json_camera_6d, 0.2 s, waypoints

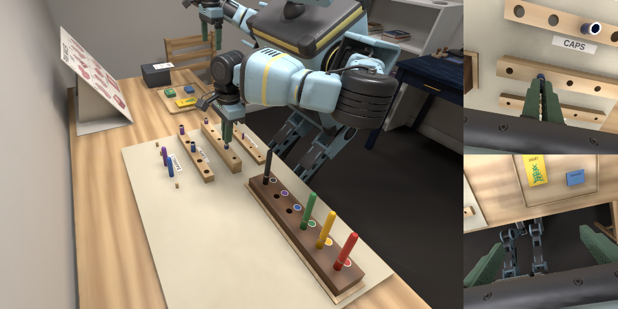R -78 -428 985, -2 78 63, -47 -56 68, 110. L -15 -51 761, -4 78 63, -45 -57 68, 5. Base. Camera 534, 2 -78 -63
{"right": {"position": [-0.078, -0.428, 0.985], "rotation": [-0.884, 0.277, -0.376, -0.467, -0.565, 0.680], "gripper": 0.110}, "left": {"position": [-0.015, -0.051, 0.761], "rotation": [-0.891, 0.261, -0.372, -0.453, -0.575, 0.681], "gripper": 0.005}, "base": [0.000, 0.000, 0.000]}

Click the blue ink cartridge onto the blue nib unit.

{"right": {"position": [-0.079, -0.428, 0.984], "rotation": [-0.884, 0.278, -0.375, -0.467, -0.565, 0.680], "gripper": 0.110}, "left": {"position": [-0.014, -0.043, 0.766], "rotation": [-0.886, 0.273, -0.374, -0.462, -0.577, 0.674], "gripper": 0.000}, "base": [0.000, 0.000, 0.000]}
